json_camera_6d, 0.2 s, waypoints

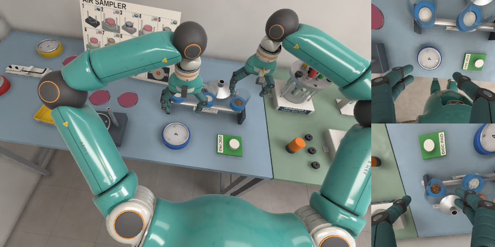R 219 -117 647, -6 51 86, -98 -21 6, 87, tips 0 -53 146, 12 51 147, -12 51 147. L -8 -49 578, -7 52 85, 99 12 1, 77, tips 0 48 145, 12 -47 146, -12 -47 146. Base. Camera 658, 7 -51 -86
{"right": {"position": [0.219, -0.117, 0.647], "rotation": [-0.206, 0.833, -0.514, -0.977, -0.207, 0.055], "gripper": 0.087, "thumb": [0.000, -0.053, 0.146], "index": [0.012, 0.051, 0.147], "middle": [-0.012, 0.051, 0.147]}, "left": {"position": [-0.008, -0.049, 0.578], "rotation": [0.096, -0.848, 0.521, 0.993, 0.120, 0.012], "gripper": 0.077, "thumb": [0.000, 0.048, 0.145], "index": [0.012, -0.047, 0.146], "middle": [-0.012, -0.047, 0.146]}, "base": [0.000, 0.000, 0.000]}

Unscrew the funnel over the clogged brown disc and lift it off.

{"right": {"position": [0.219, -0.118, 0.649], "rotation": [-0.206, 0.832, -0.515, -0.977, -0.207, 0.056], "gripper": 0.087, "thumb": [0.000, -0.052, 0.145], "index": [0.012, 0.051, 0.147], "middle": [-0.012, 0.051, 0.147]}, "left": {"position": [-0.008, -0.050, 0.580], "rotation": [0.096, -0.847, 0.522, 0.993, 0.119, 0.012], "gripper": 0.078, "thumb": [0.000, 0.048, 0.145], "index": [0.012, -0.047, 0.146], "middle": [-0.012, -0.047, 0.146]}, "base": [0.000, 0.000, 0.000]}
